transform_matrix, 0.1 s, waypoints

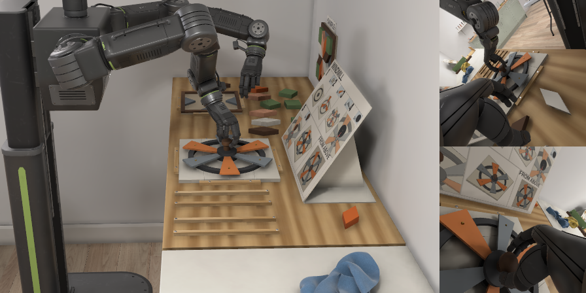R 464 -22 65, 0 0 -100, 65 -76 0, 32, tips 11 18 104, 20 62 105, 5 63 105, -8 34 53, -18 33 48. L 546 242 123, 0 -2 -100, 33 94 -2, 49, tips 13 -9 104, 20 -70 105, 6 -70 105, -9 -34 55, -18 -33 50. Base. Camera 339 -1679 787, 6 91 -41, 100 -6 1
right matrix: 0.757 0.654 -0.004 0.464 0.654 -0.757 -0.002 -0.022 -0.005 -0.001 -1.000 0.065; gripper: 0.032; thumb: 0.011 0.018 0.104; index: 0.020 0.062 0.105; middle: 0.005 0.063 0.105; ring: -0.008 0.034 0.053; little: -0.018 0.033 0.048
left matrix: -0.943 0.332 0.001 0.546 0.332 0.943 -0.018 0.242 -0.007 -0.016 -1.000 0.123; gripper: 0.049; thumb: 0.013 -0.009 0.104; index: 0.020 -0.070 0.105; middle: 0.006 -0.070 0.105; ring: -0.009 -0.034 0.055; little: -0.018 -0.033 0.050
base: 0.000 0.000 0.000

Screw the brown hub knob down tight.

right matrix: 0.231 0.973 -0.003 0.464 0.973 -0.231 0.000 -0.021 -0.001 -0.003 -1.000 0.066; gripper: 0.034; thumb: 0.011 0.016 0.104; index: 0.020 0.063 0.105; little: -0.017 0.033 0.047
left matrix: -0.946 0.323 0.000 0.546 0.323 0.946 -0.018 0.241 -0.006 -0.017 -1.000 0.123; index: 0.020 -0.071 0.105
base: 0.000 0.001 0.001
